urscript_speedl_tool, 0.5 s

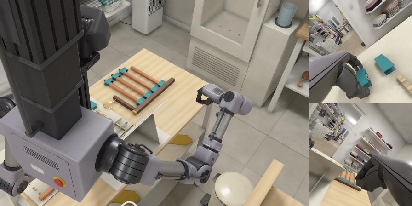R 260 1088 1054, -33 87 37, -58 -50 65, 0, tips 14 40 124, 21 50 125, 5 50 124, -12 41 60, -27 39 55. L -460 1405 1063, -5 100 3, 78 5 -62, 58, tips 15 -10 124, 24 -83 125, 5 -83 125, -11 -40 66, -27 -38 59. Base. Camera 2231, 4 73 69, 100 -5 0

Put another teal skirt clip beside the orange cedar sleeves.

speedl(in_tool([0.000, 0.000, 0.000, 0.00, 0.00, 0.00]), a=5) # right
rq_move(255) # right
set_thumb([0.000, 0.000, 0.000]) # right
set_index([0.000, 0.000, 0.000]) # right
set_middle([0.000, 0.000, 0.000]) # right
set_ring([0.000, 0.000, 0.000]) # right
set_little([0.000, 0.000, 0.000]) # right
speedl(in_tool([0.000, 0.000, 0.003, 0.00, 0.00, 0.00]), a=5) # left
rq_move(129) # left
set_thumb([0.000, -0.012, 0.000]) # left
set_index([0.000, 0.010, 0.000]) # left
set_middle([0.000, 0.010, 0.000]) # left
set_ring([0.000, 0.000, 0.000]) # left
set_little([0.000, 0.000, 0.000]) # left
set_base([0.000, 0.000, 0.000])
